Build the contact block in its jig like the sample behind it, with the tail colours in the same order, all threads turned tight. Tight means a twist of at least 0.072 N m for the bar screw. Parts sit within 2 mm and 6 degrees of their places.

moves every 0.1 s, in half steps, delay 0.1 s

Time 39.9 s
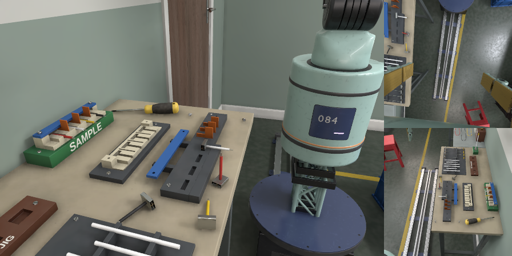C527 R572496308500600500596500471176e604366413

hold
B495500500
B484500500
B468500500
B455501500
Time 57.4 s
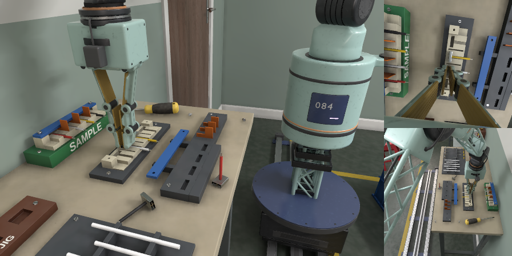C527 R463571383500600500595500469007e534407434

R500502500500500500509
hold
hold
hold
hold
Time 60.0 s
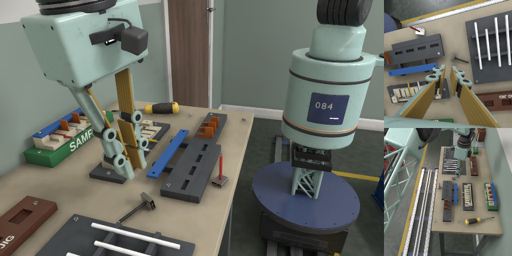C527 R475562345511599510437515424016e538423411

R503500490501514502500
R500500497
hold
hold
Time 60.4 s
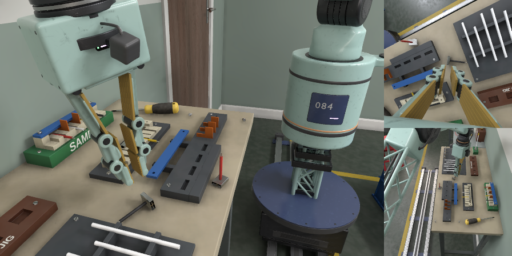C527 R475562342511599511426515434016e539424409

R508508494
R516516488
R521530484
R520536487
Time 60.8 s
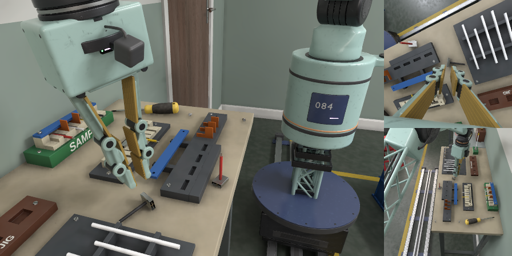C527 R477563340511599510427515434016e539425408

R515542494
R510538500
R504524502
hold
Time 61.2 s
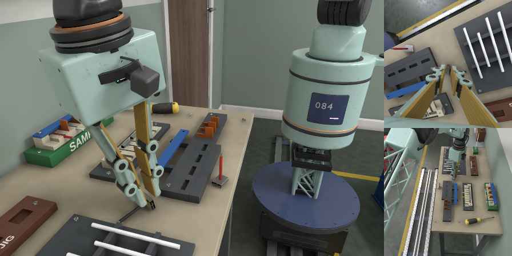C527 R480571339511599511427516434016e540428405

hold
hold
R500500500500500500484
R500500500
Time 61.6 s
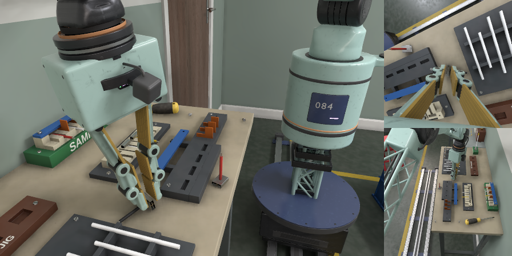C527 R481572339511599510427515434016e540428405

hold
hold
R500498500
R500480500
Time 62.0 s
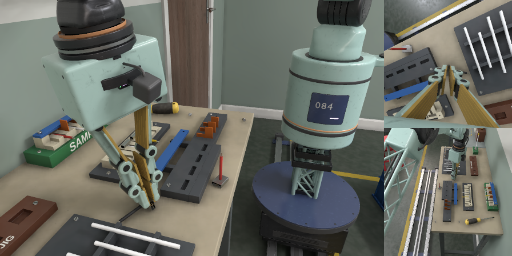C527 R481572339511599510427515434007e540428405

R498460504499496498500
R495456524496478498500
R491468547493456498500
R488482567490438497500
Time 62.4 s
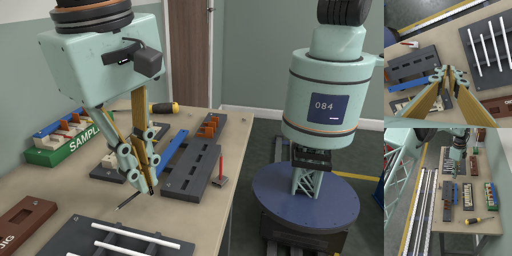C527 R480565342511599509435514426007e541424408

R485488576490430497500
R486494578490428497500
R486496578493428498500
R486494578494426499500
